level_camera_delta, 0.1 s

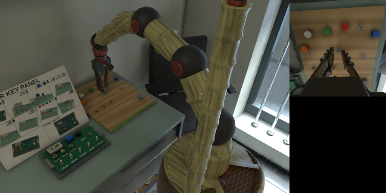R -209 886 1169, 0 100 -1, 70 1 72, 26. Base. Camera 946, 1 63 78, 100 -2 0

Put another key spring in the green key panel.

R500512500 B500500500
